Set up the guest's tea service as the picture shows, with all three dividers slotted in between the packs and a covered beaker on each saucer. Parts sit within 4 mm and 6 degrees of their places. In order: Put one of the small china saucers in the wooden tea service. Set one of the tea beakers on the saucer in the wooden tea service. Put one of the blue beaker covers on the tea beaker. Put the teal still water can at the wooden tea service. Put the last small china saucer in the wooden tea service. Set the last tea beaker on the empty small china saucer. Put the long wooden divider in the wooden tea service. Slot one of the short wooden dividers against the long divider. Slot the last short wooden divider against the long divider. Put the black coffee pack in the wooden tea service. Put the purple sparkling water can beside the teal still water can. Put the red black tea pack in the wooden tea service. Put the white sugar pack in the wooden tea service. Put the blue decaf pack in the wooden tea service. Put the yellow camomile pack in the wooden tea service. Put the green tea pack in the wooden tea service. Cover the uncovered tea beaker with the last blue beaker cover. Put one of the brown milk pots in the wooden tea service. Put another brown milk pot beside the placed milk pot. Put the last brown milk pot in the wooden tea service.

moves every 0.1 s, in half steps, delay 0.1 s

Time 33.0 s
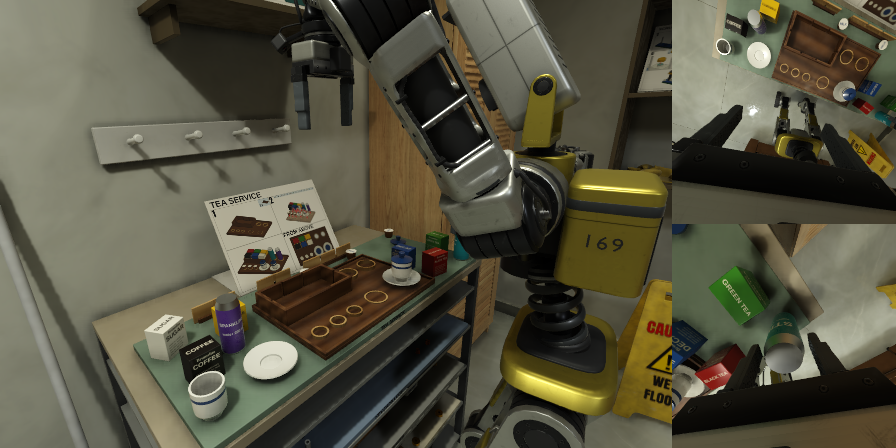C518 R601597513500600499594500533065e671541496 L495504408500600500561500579110e509474342

R500514500502500500494
hold
R500500500500500500494
hold
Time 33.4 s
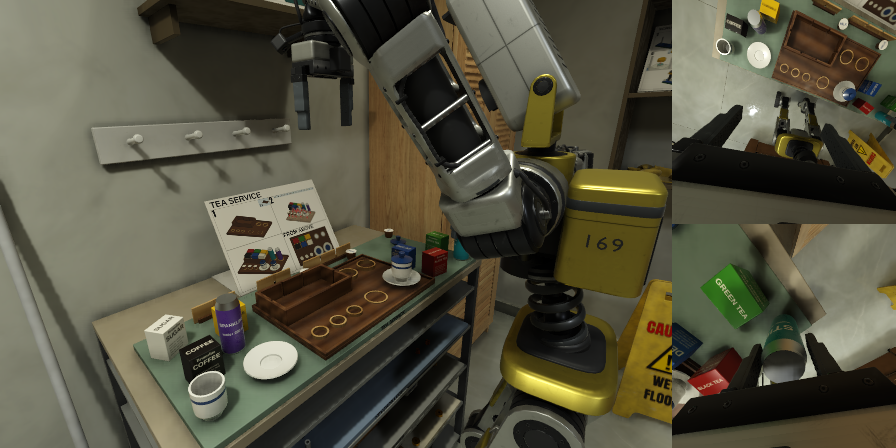C518 R601600513500600500594500533053e671541495 L495504408500600500561500579110e509474342

R500500500500500500494
hold
R500500500500500500494
hold
R500496500
R498474498
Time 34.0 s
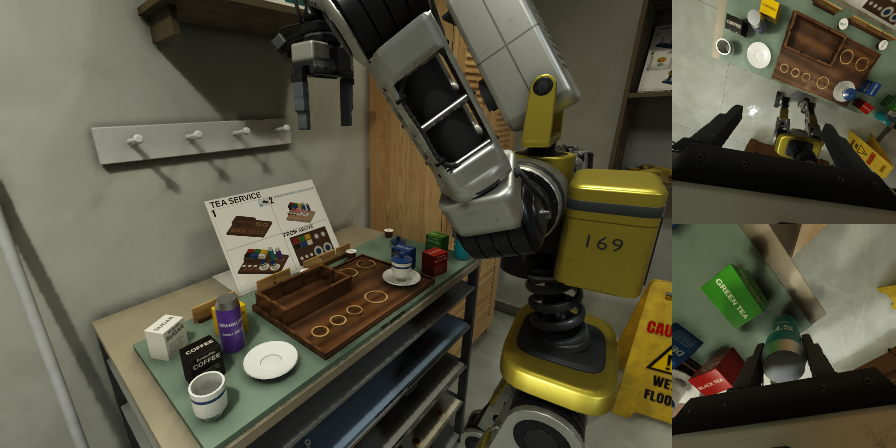C518 R601600513500600500594500533049e671541496 L495504408500600500561500579110e509474342

R493446497
R475418493
R456402487
R427414478
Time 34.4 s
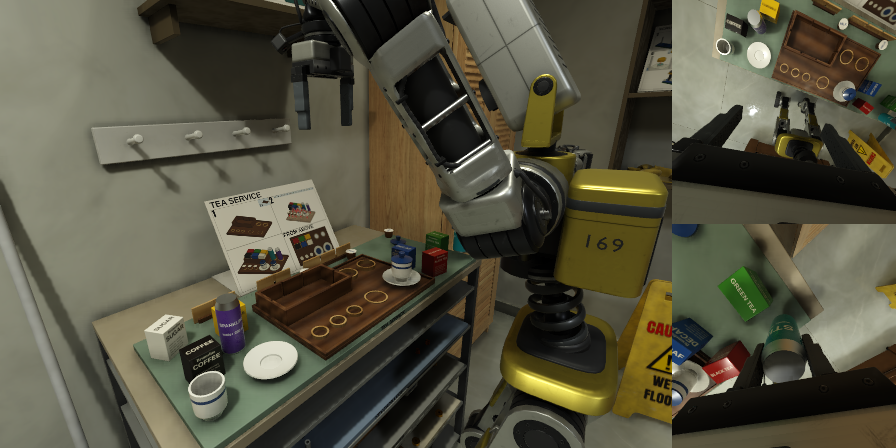C518 R599590512500600500594500533049e670540497 L495504408500600500561500579110e509474342

R402438471
R386466466
R379486462e380436550
R377496462e375438537
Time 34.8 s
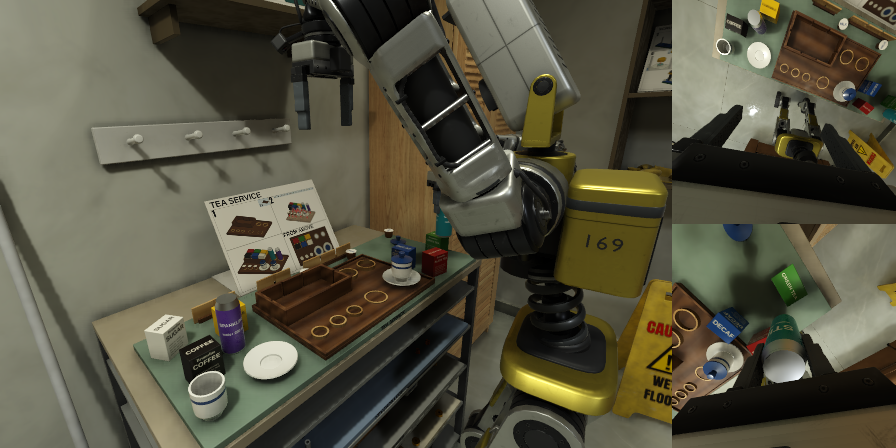C518 R580576507500600500594500533049e652528510 L495504408500600500561500579110e509474342

R377498462e371446524
R377502462e369456511
R377504464
R379512464
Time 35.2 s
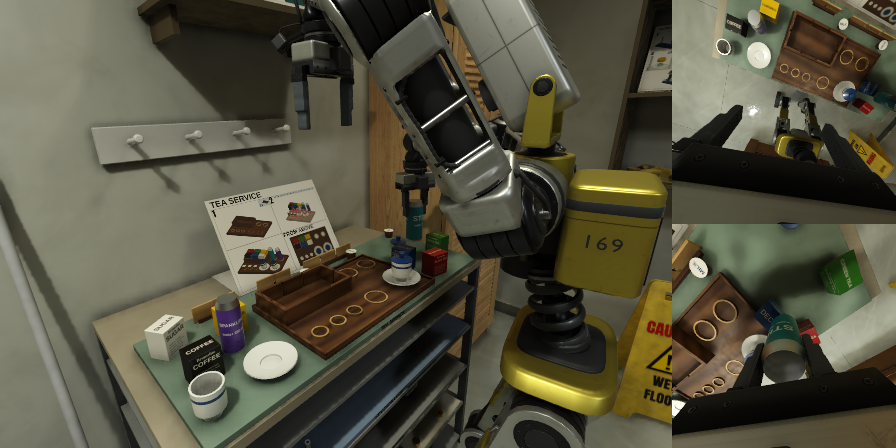C518 R554575498501600500594499533049e624517515 L495504408500600500561500579110e509474342

R379520464
R381532465
R383540465
R388548468
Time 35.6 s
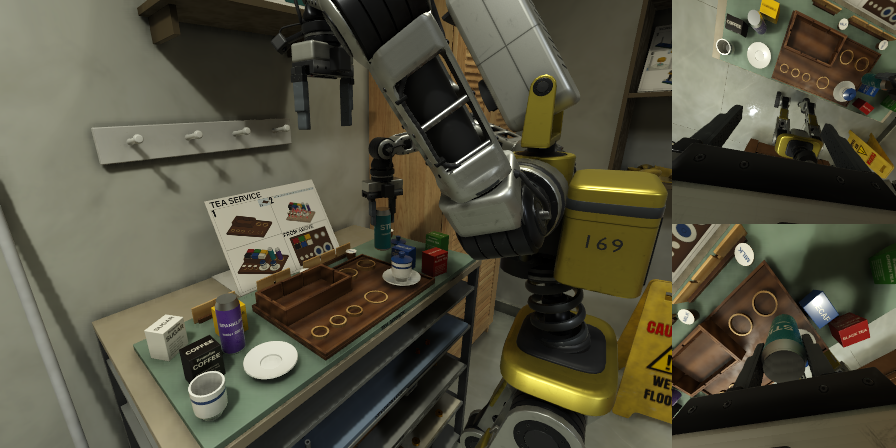C518 R528579490501600500594500533049e596515512 L495504408500600500561500579110e509474342

R395550472
R420546480
R449536488e451518470
R476520497
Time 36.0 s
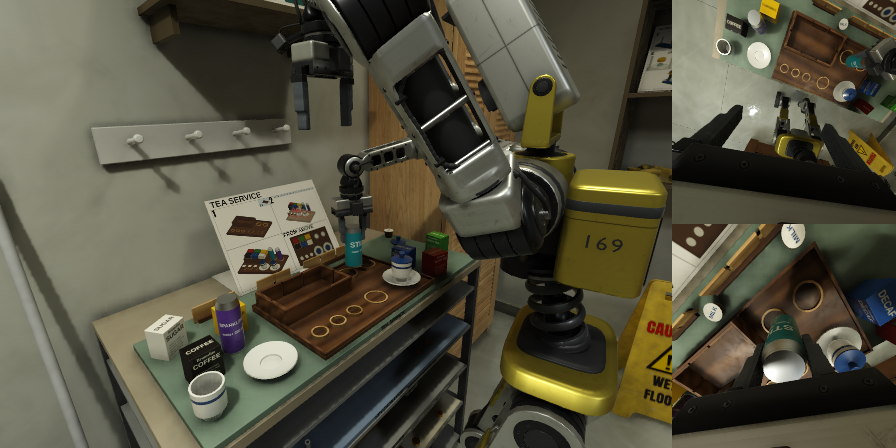C518 R507589483501600500594500533049e576522503 L495504408500600500561500579110e509474342

hold
hold
hold
hold
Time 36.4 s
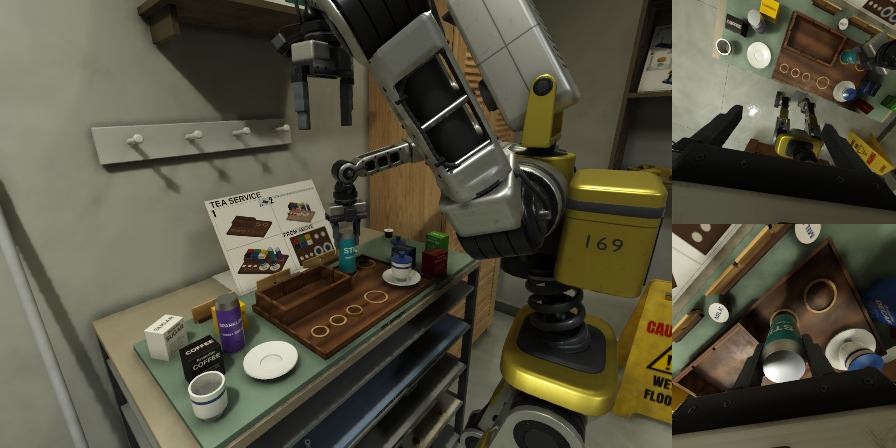C518 R504592483500600500594500533049e573523501 L495504408500600500561500579110e509474342

hold
R499508504
R501516506
R501522504
R500518500
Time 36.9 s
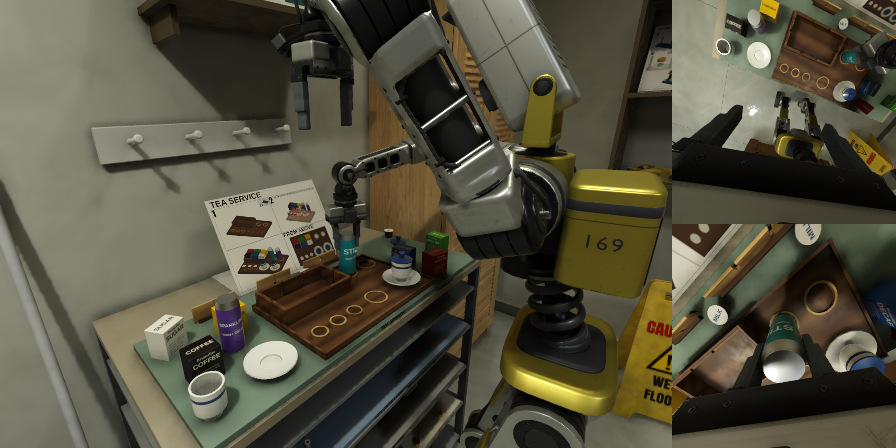C518 R504594484500600500594500533049e573524501 L495504408500600500561500579110e509474342

R500516500
R500512500
hold
hold
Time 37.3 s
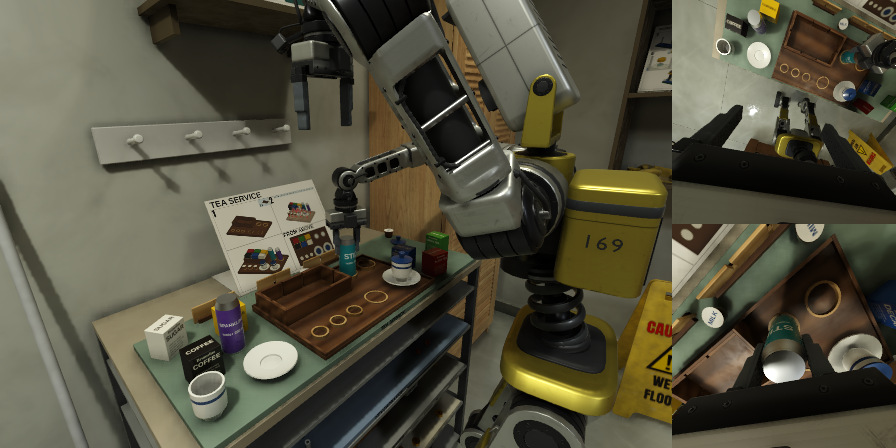C518 R504597484500600500594500533049e572525501 L495504408500600500561500579110e509474342

hold
R500504500500500500510
hold
hold
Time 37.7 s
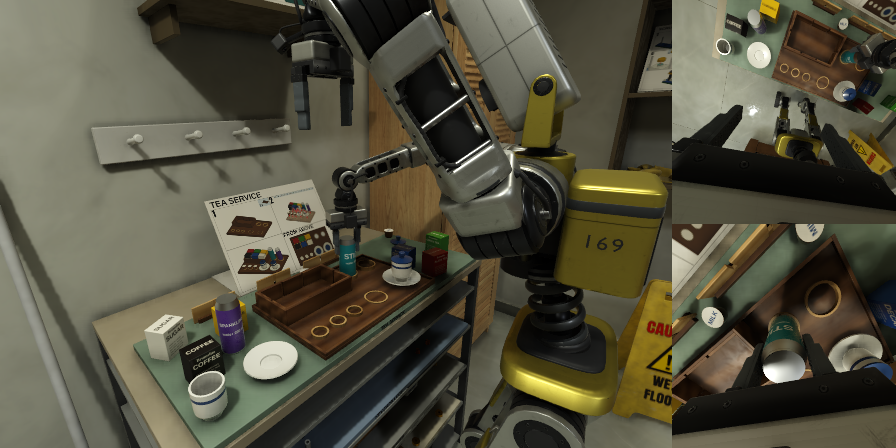C518 R504597484500600500594500533059e572525501 L495504408500600500561500579110e509474342

hold
R500494500 L498502500
R500474500 L489514496e485512495
R500446500 L477534492500498500500e465528489
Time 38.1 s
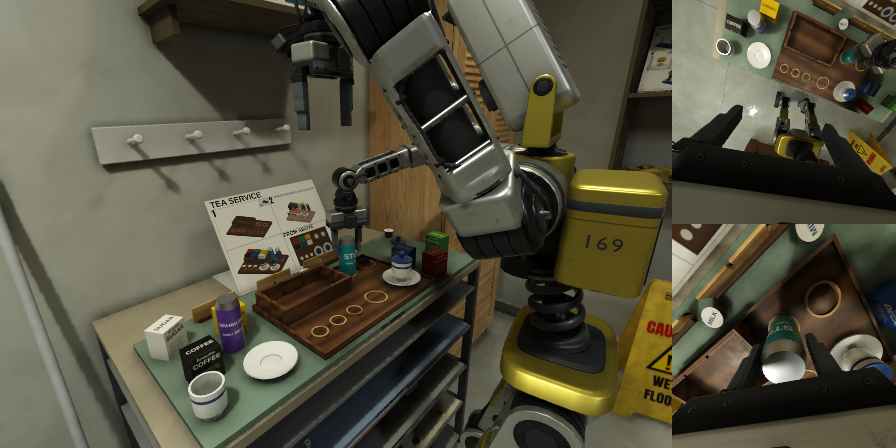C518 R504597484500600500594500533059e572526501 L495505408500600500561500579110e509474342

R498412500 L464572487500496500500e447550478
R504392501 L454604485500496500500
R527394507500502500500 L450622484500496500500
R556414515500506500517 L452624485500496500500
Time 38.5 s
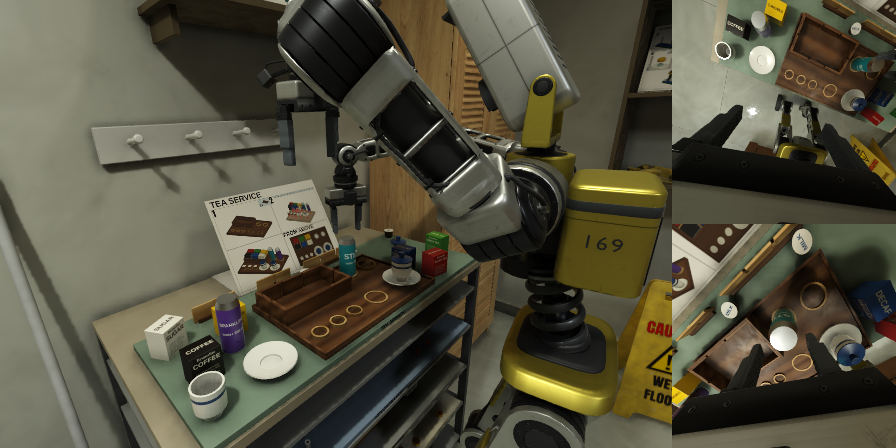C518 R505578484499600500594500533059e574518501 L487522405500600500559500581110e500483337

R588450527500512498500 L454624485500496500500e468552474
R612484532498514498517 L452624485500496500500e466562477
R622502534498514500500 L452624485500496500500e465566481
R624504534500514500511 L452624485500494500500e464574485
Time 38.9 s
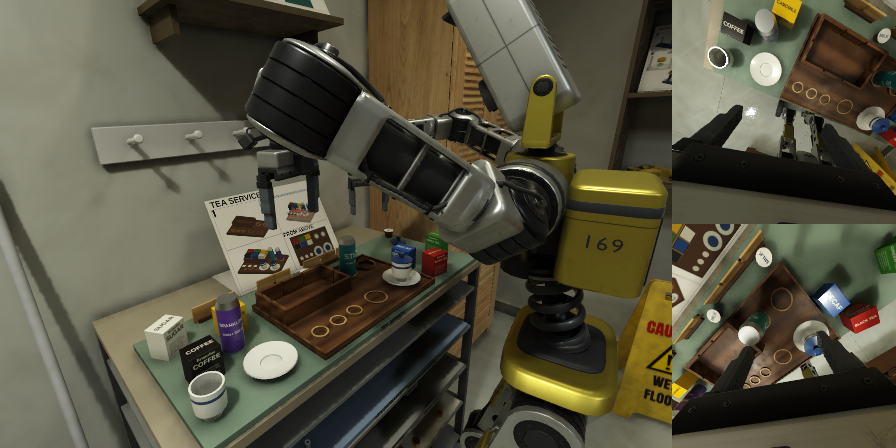C518 R525569489500600500597500525088e591511508 L476549402500600500556500583110e492495332

R624504534500516498500 L454624485
R624506534500516498500 L454624485500496500500e475568491
R621510536498516498500 L454624485500496500500e478564498
R623516536498514498500 L454624485502496502500
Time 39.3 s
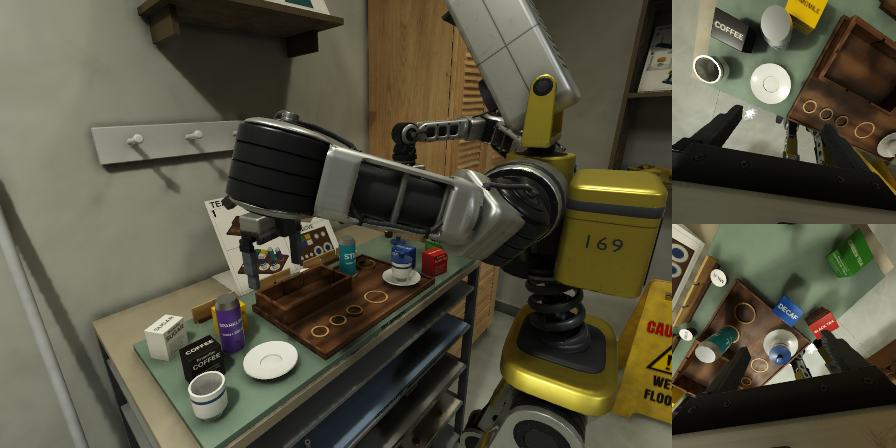C518 R551569497499600500599501514099e618514515 L467575399501600500554500584110e485510330

R622520534500514498500 L456622485502496502500e485556503
R622524534500514498511 L458616486500496500500
R618526533500514498500 L467594490500496500500
R612524532500514498500 L479566494
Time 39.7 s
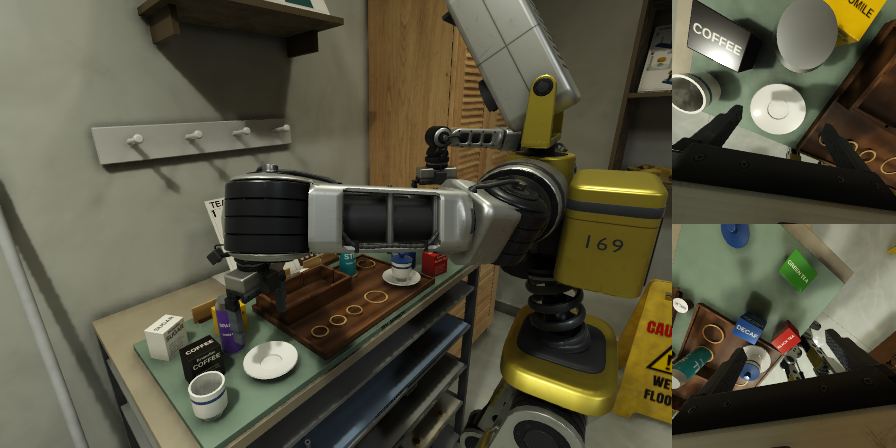C518 R576573504499600500600501504110e645524512 L457601395501600500551500586110e481522331

R591520526500512498500 L493534497
R564514518500508498500
R533508510
hold
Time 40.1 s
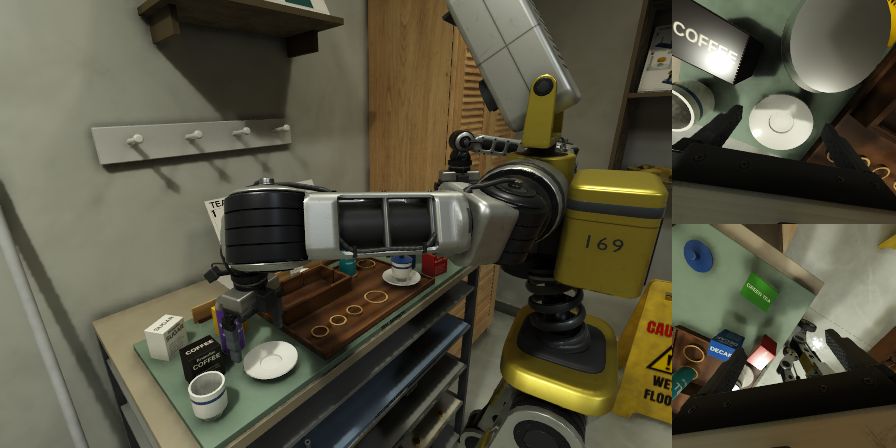C518 R593577508500600500600500497110e663535503 L456607395500600500551500586110e480526332

hold
hold
hold
L500520502
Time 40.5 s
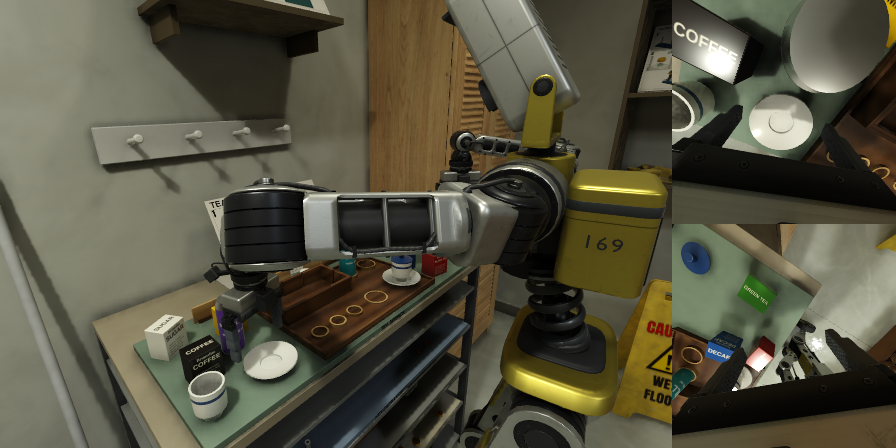C518 R594577509500600500600500497110e664536502 L456607395500600500551500586110e480526332

L502540502
L502546500
L500540500e498526502
L502526498
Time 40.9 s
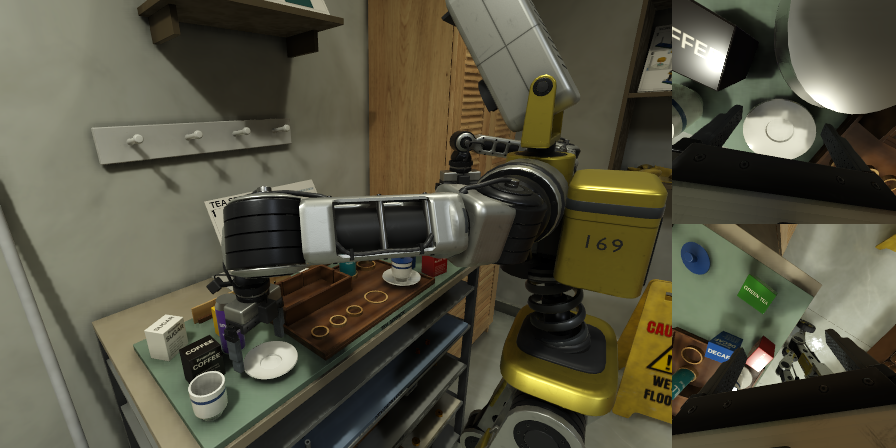C518 R594577509500600500600500497110e664536502 L456615395500600500551500586110e480528334

L507514495
L511504494
L516500491
hold
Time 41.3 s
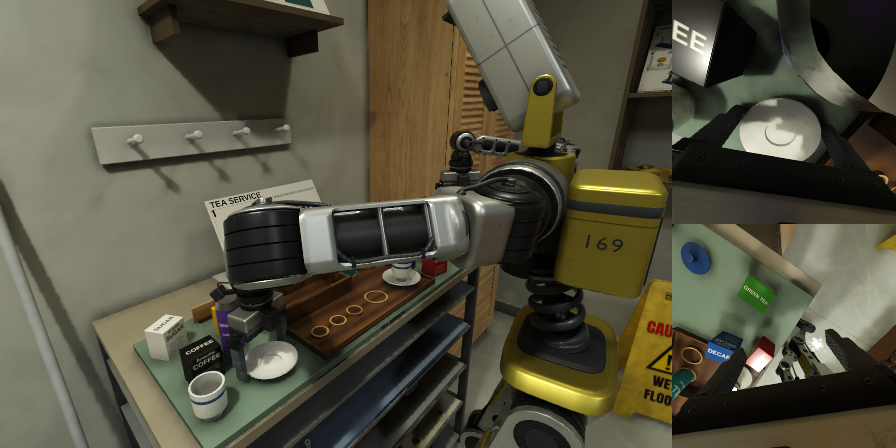C518 R594577509500600500600500497110e664536502 L458618394500600500551500586110e480531333

L503500496500500500494
hold
L500500500500500500494
hold
L502496500
L506476503
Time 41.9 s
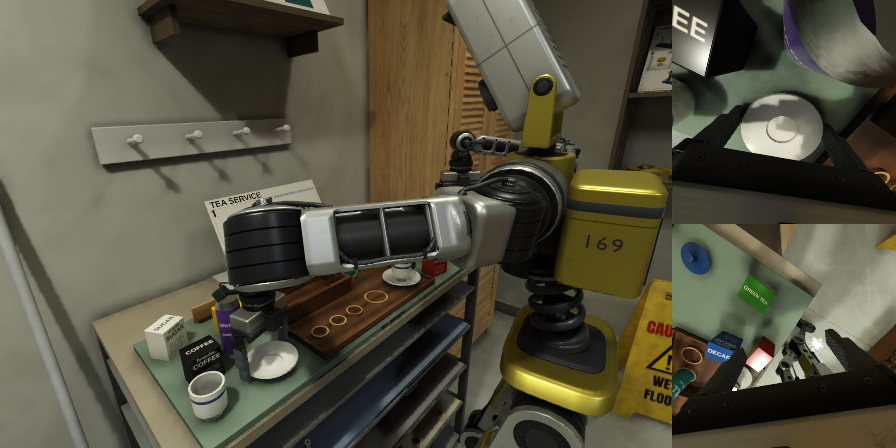C518 R594577509500600500600500497110e664536502 L459617394500600500551500586106e480531332

L512454512500498500500
L537448538500496500500
L563454563500496500500
L580468581500494500500e486478560
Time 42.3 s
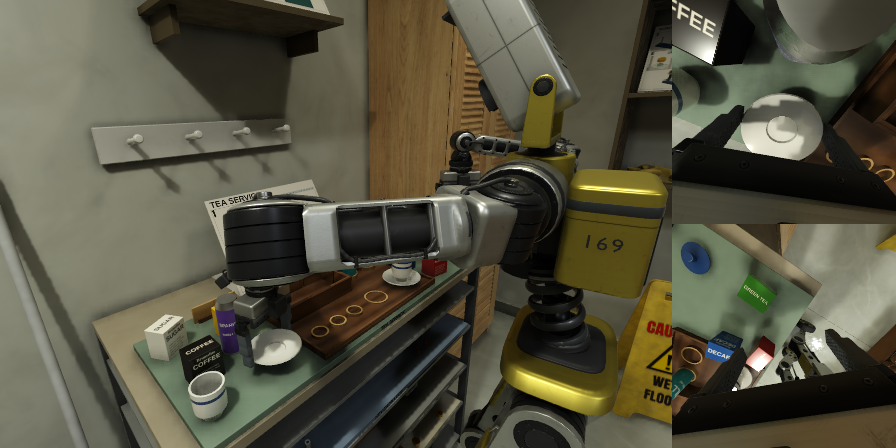C518 R594577509500600500600500497110e664536502 L462610397500600500549500587106e480529332

L589484587500492500500e485480577
L591494587500492500500e488490585
L591498587500492498500e492496592
L591500587500492498500e499494600
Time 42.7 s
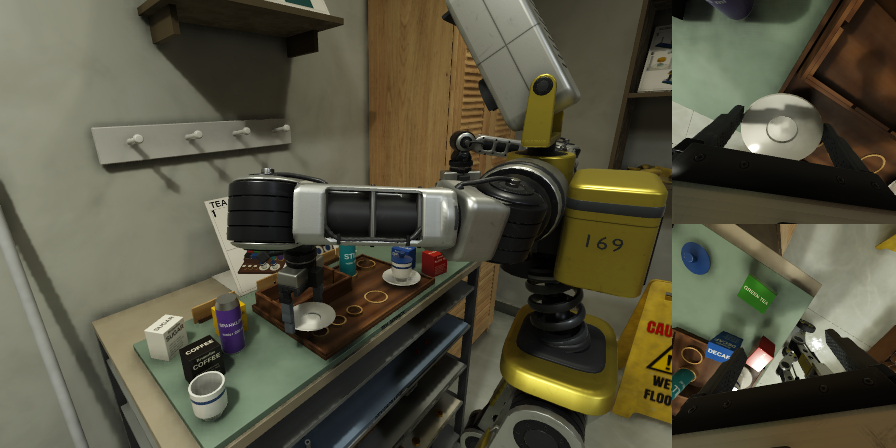C518 R594577509500600501600500497110e664536502 L480605415499600500545500589106e477525347

L591502587500494500500
L591504587500494500500
L589506587502492498500
L588508584502492498500e531510604
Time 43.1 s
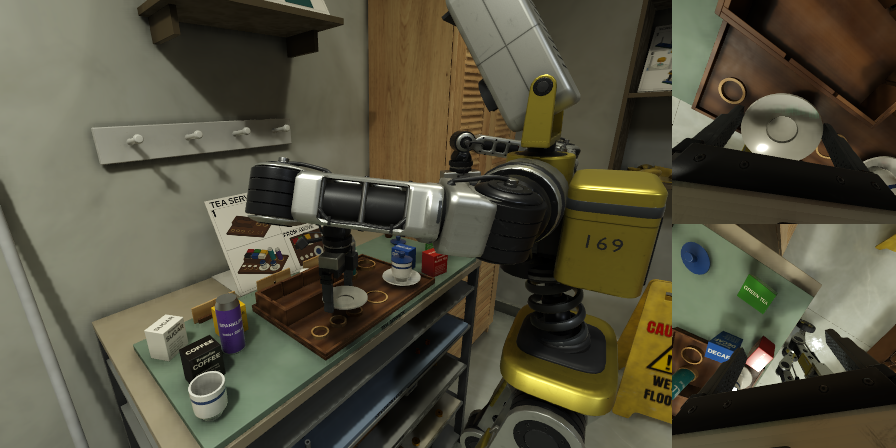C518 R594577509500600501600500497110e664536502 L500606433500600499540501592106e479525370

L582512579500494500500e536508597
L562518561500496500500e532516576
L539522538502496500500e520518543
L515516517e512510523
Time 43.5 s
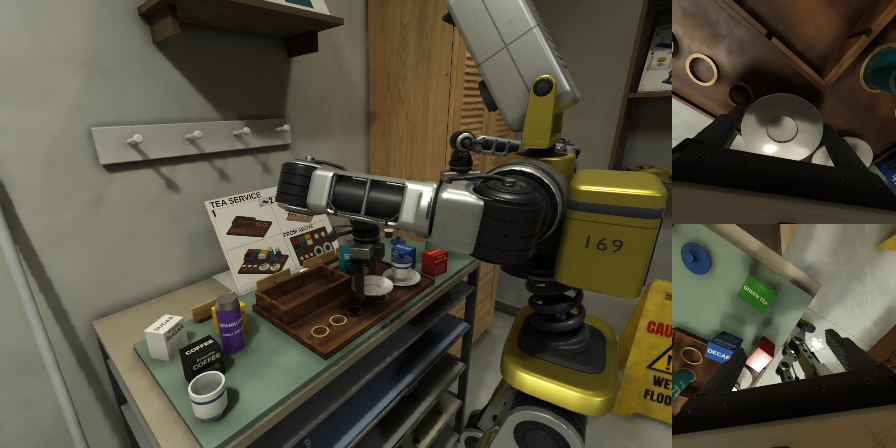C518 R594577509500600500600500497110e664536502 L517609450500600499536501593106e485528390

R500500498
hold
hold
hold
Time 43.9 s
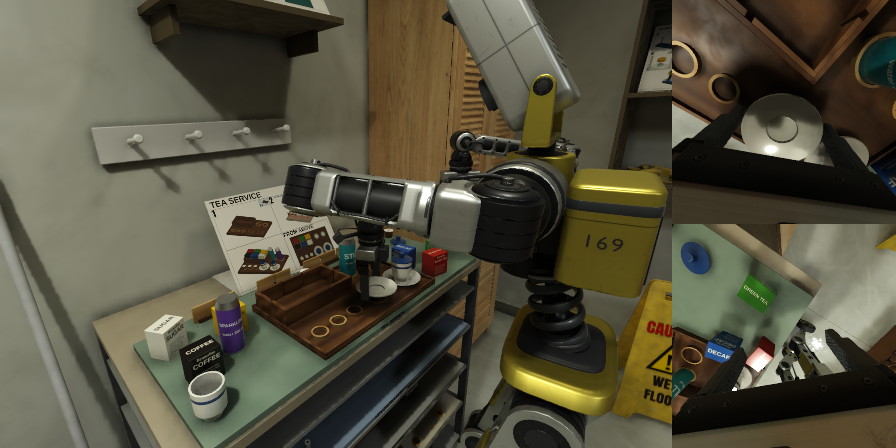C518 R594577509500600500600500497110e664536502 L519611452500600500535500594106e487529393

hold
L498512498498500498500
L498524498
L498522498498500498500
L500512500
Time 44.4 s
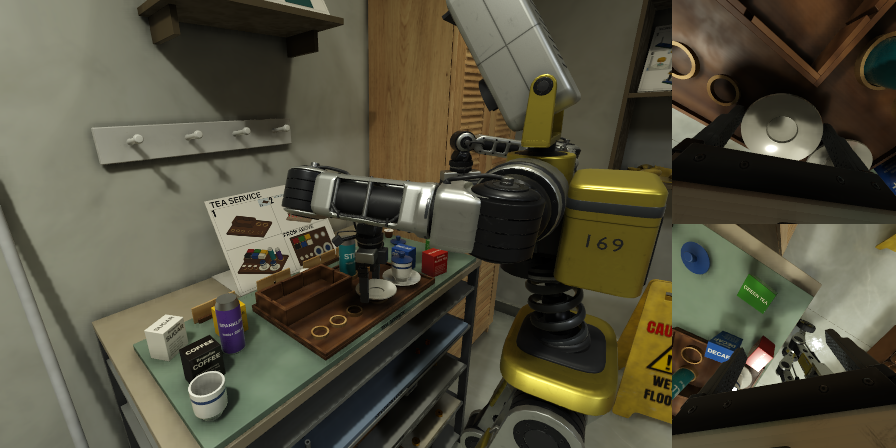C518 R594577509500600500600500497110e664536502 L518613452501600500535500594106e487531393

L500506500
hold
hold
L500502500500500500510
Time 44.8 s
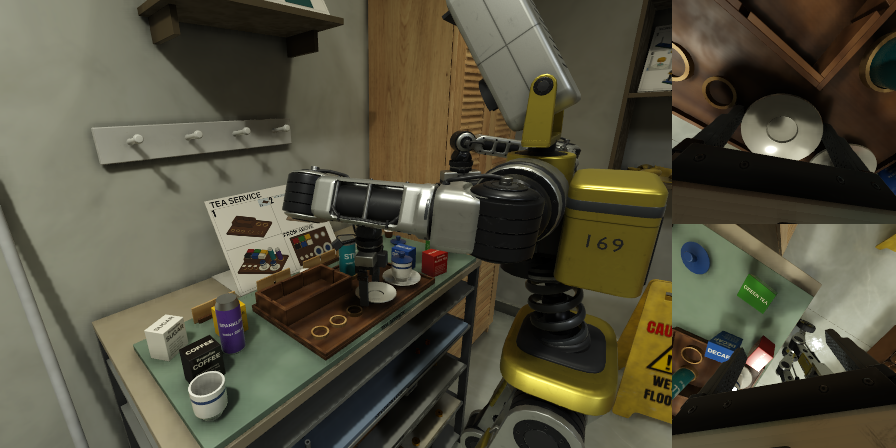C518 R594577509500600500600500497110e664536502 L518615451502600500535500594106e487532393

hold
L494500501
L482494507
L480478506
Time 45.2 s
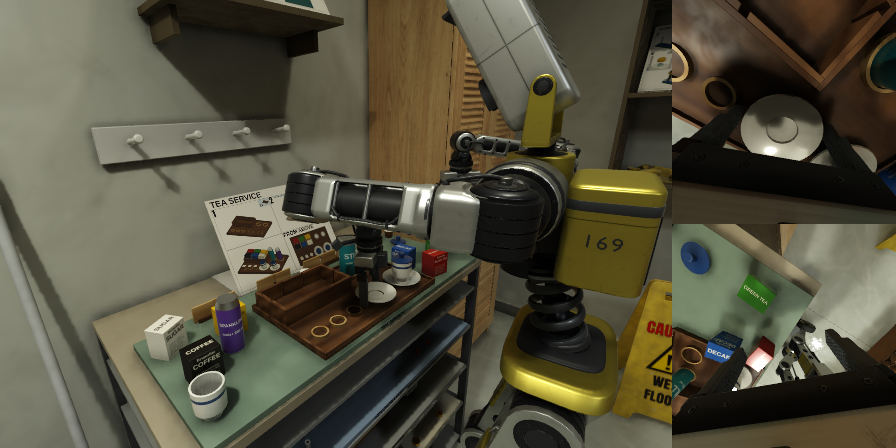C518 R594577509500600500600500497110e664536502 L518615452502600500535500594110e487532392

L485456501
L478444477
L452448444e472460433
L430460417500500500487
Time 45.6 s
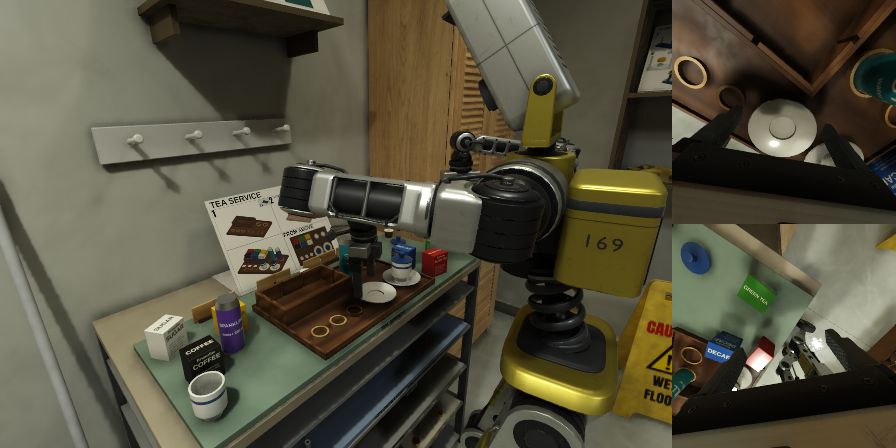C518 R594577509500600500600500497110e664536502 L514607451501600500535500594110e485528389

L419474405
L417484400
L415486400e486488383
L415486402500500502487
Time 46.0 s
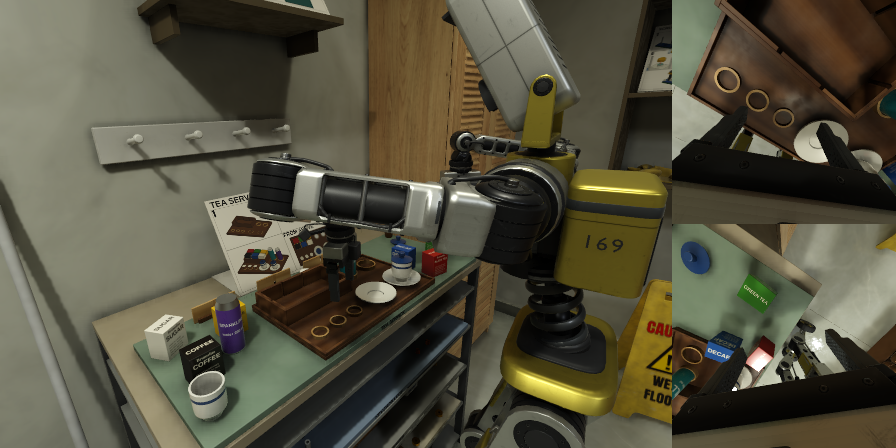C518 R594577509500600500600500497110e664536502 L498601432501600500535499594097e478524365

L415486402
L415490400
L415492400
L415494402e523508411
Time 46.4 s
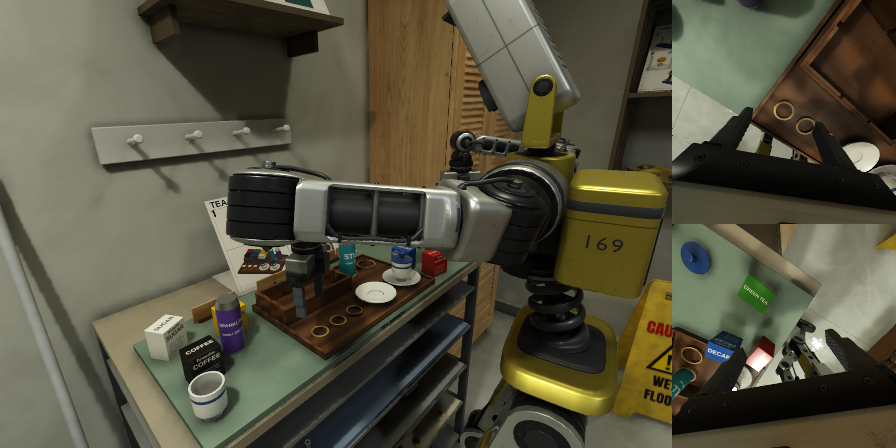C518 R594577509500600500600500497110e664536502 L480598411501600501535499594084e479524341

L415496402e528506418
L415498402500500500489e528512430
L415502400e529518436
L415504400e523514454
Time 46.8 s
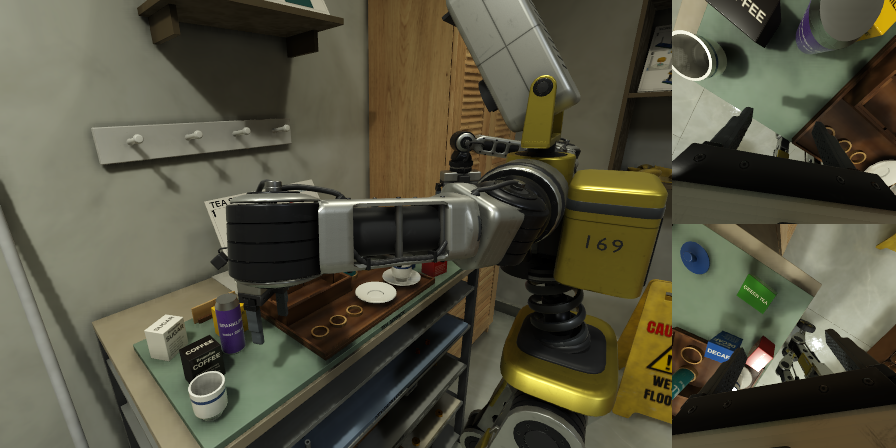C518 R594577509500600500600500497110e664536502 L462597389501600501535499594072e484526323

L417506402498500502500
L428504417
L447506439
L468504463500500502500
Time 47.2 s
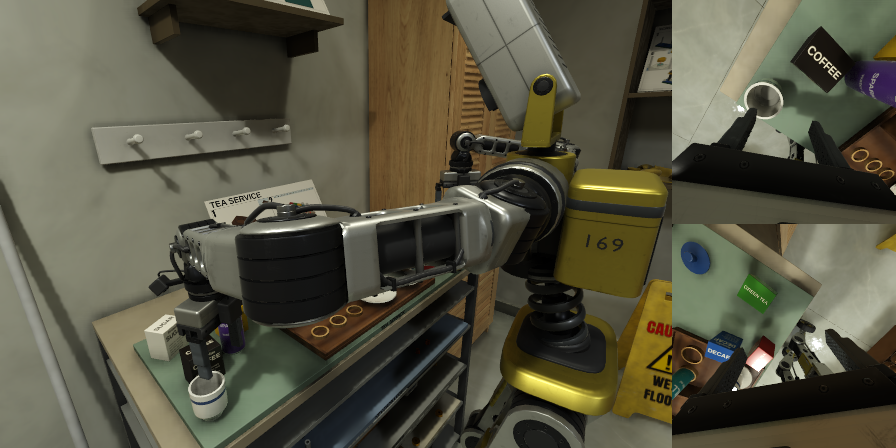C518 R594577509500600500600500497110e664536502 L445598369501600500535499594073e489529314

L487502485
hold
hold
hold
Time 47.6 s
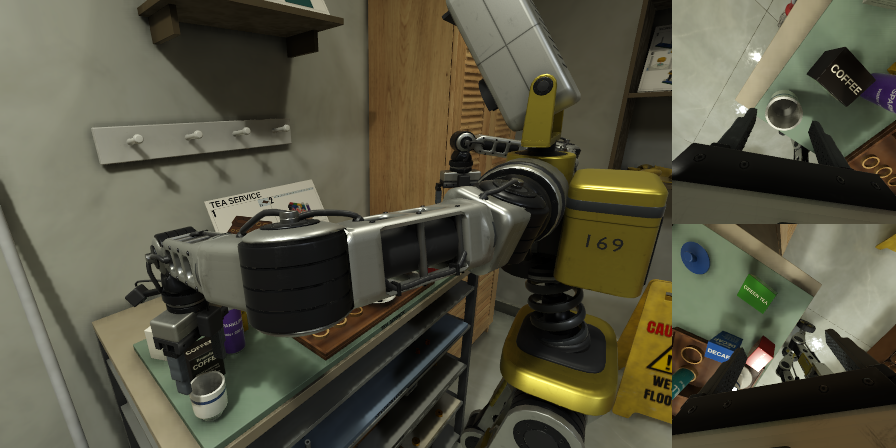C518 R594577509500600500600500497110e664536502 L440598364500600500535500594073e489530313

hold
L502526500
L502554500
L500564498
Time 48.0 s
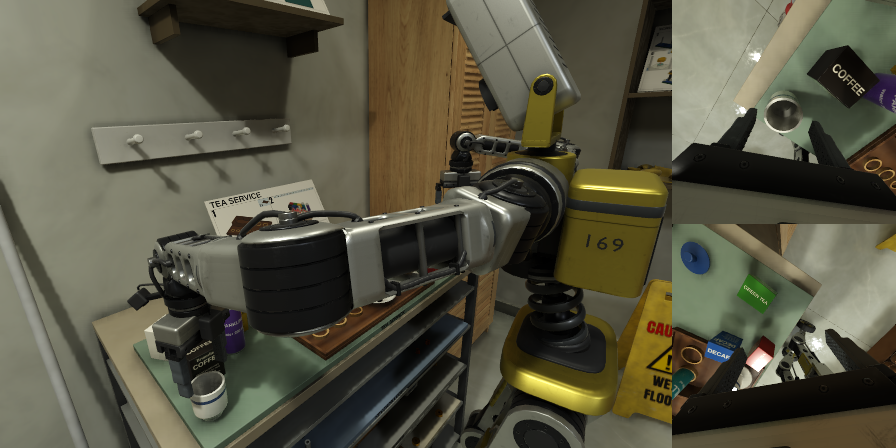C518 R594577509500600500600500497110e664536502 L441602364500600500535500594073e489530313

L500556500
L500536500
L500516500500500500494
hold
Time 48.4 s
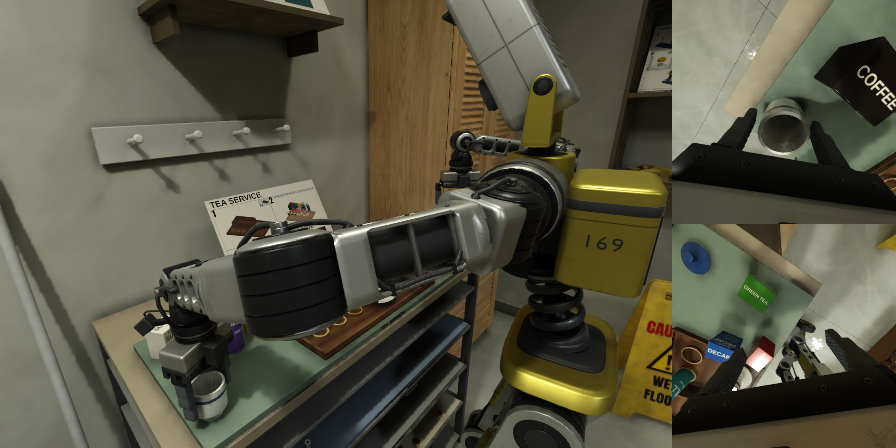C518 R594577509500600500600500497110e664536502 L441612364500600500535500594073e488532315

L500500500500500500494
L500500500
L500500500500500500494
hold
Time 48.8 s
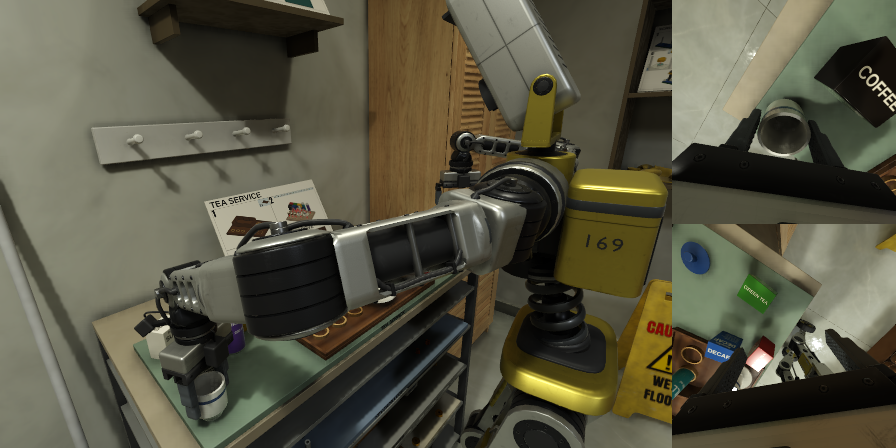C518 R594577509500600500600500497110e664536502 L441612364500600500535500594057e488533316

L500500500500500500494
hold
L502496502
L507476507
L517454520e505484495
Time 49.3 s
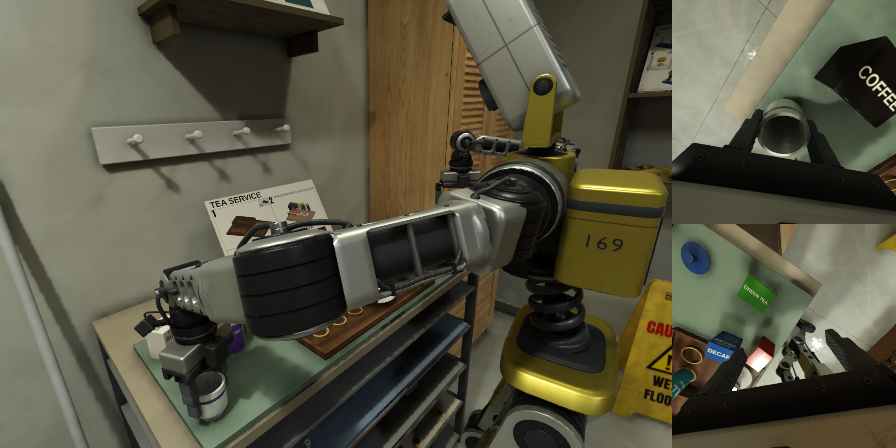C518 R594577509500600500600500497110e664536502 L441612364500600500535500594057e488533316

L544454547e502480498
L571466575e494486511
L586480590e484488528
L590486595e481484537
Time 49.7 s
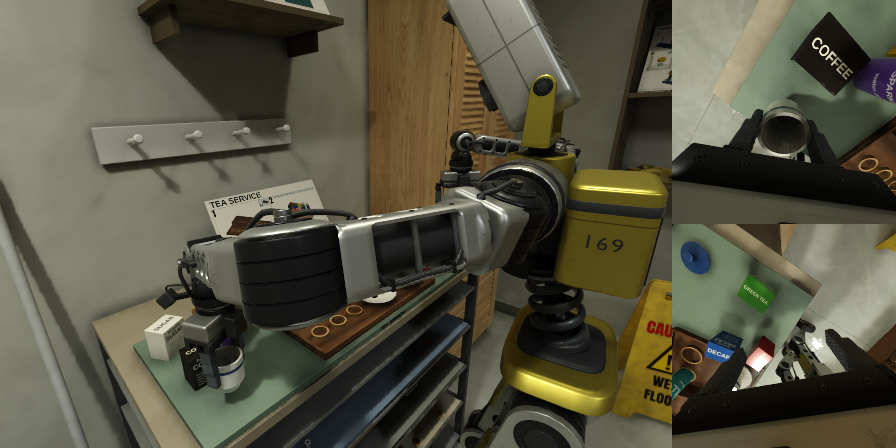C518 R594577509500600500600500497110e664536502 L450604374500600500535500594057e488529316

L589486597
L589486597
L591488597
L592490595e473482584
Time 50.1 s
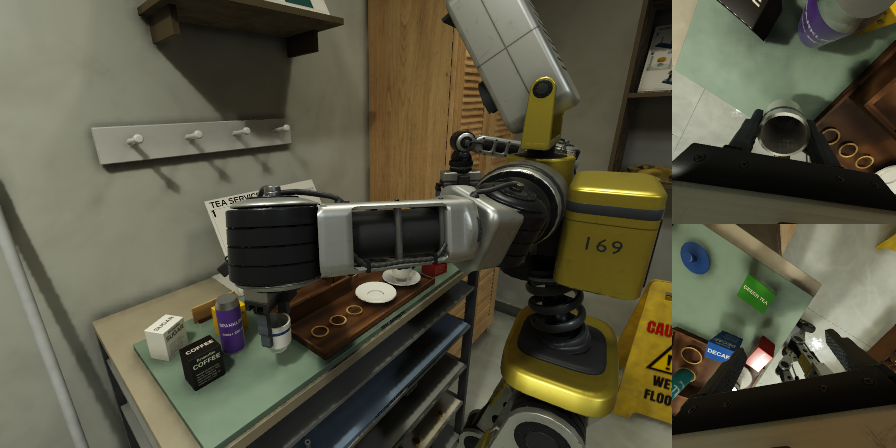C518 R594577509500600500600500497110e664536502 L468601394500600499535501594057e483526326

L590492595e477480595
L589492597e483486607
L592496595e491490610
L590496595e500488614
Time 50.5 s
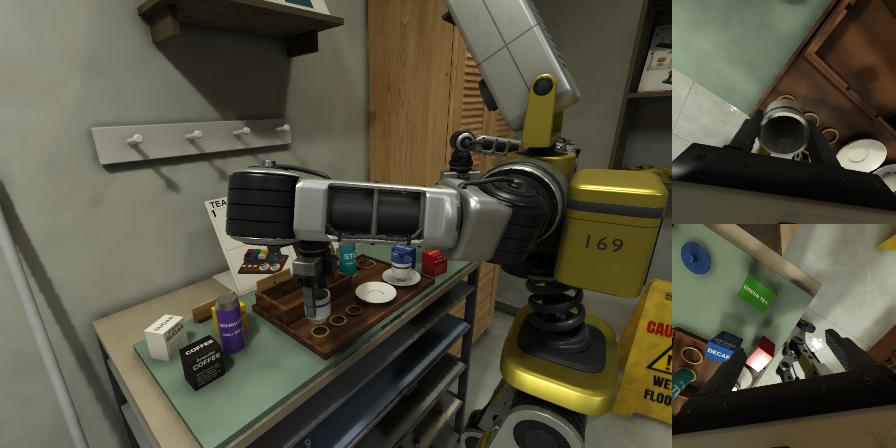C518 R594577509500600501600500497110e664536502 L488599415500600499535501594057e478523347

L589496597
L589498597
L590506595
L585512588
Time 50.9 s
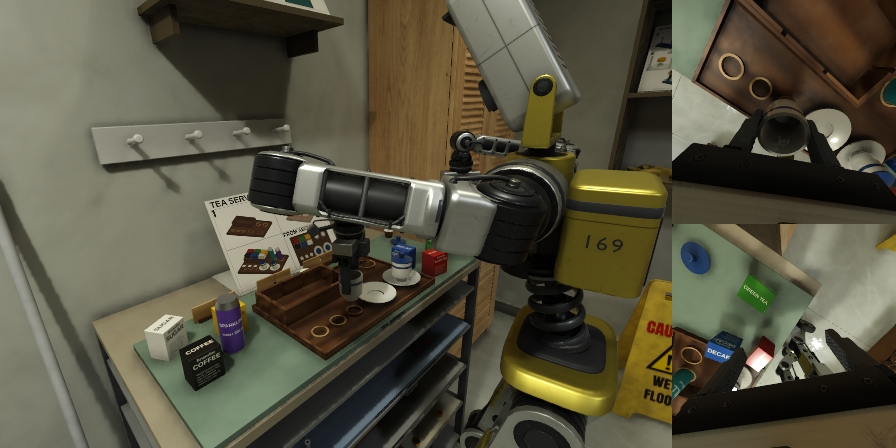C518 R594577509500600501600500497110e664536502 L507599435500600499535501594057e480522372

L564518567e535510584
L542518545
L518512522
L505504507
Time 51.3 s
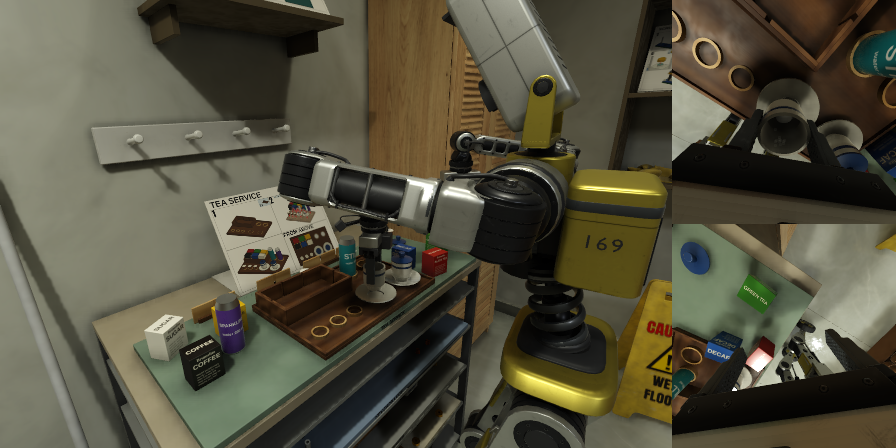C518 R594577509500600500600500497110e664536502 L521602450500600499535500594057e487524391

hold
hold
hold
L498518498
L498534498
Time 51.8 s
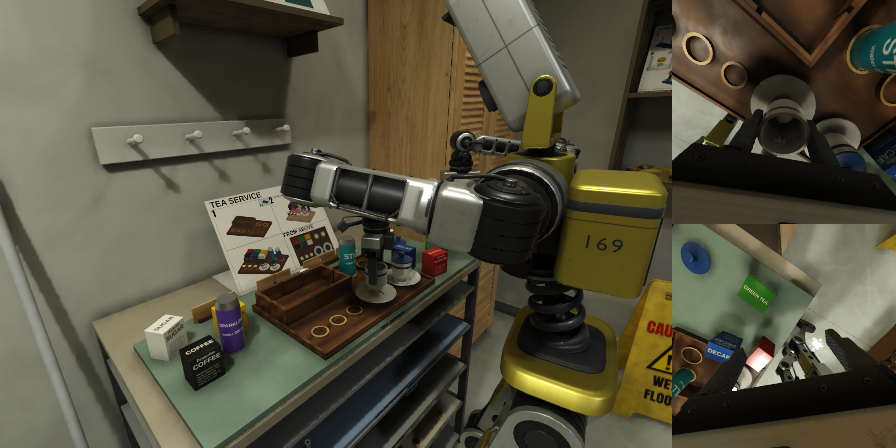C518 R594577509500600500600500497110e664536502 L522603451500600500535500594057e487525392

L498532500
L500516500
L500506500
hold
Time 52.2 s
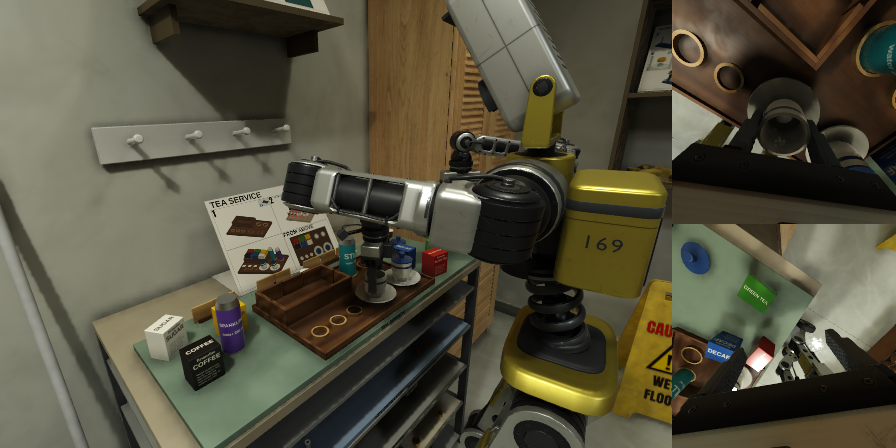C518 R594577509500600500600500497110e664536502 L522608451500600500535500594057e487528393

hold
L500504500500500500510
hold
L500496500
